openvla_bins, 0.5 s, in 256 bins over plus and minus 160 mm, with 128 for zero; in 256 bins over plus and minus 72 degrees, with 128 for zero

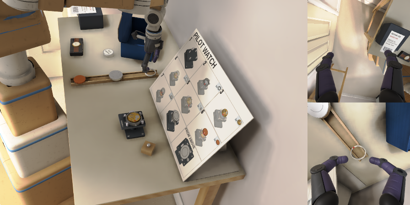R -12 -145 1250, -7 70 71, 43 -62 66, 48, tips 0 -33 130, 0 32 131. L -402 -658 1462, -8 70 71, 59 60 -53, 126, tips 0 75 146, 0 -74 147. Base. Camera 1693, 8 -70 -71

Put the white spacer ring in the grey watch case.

127 129 127 128 128 128 98 128 128 128 128 128 128 128 128 128 128 128 128 255 128 128 128 128 128 128 128 128 128
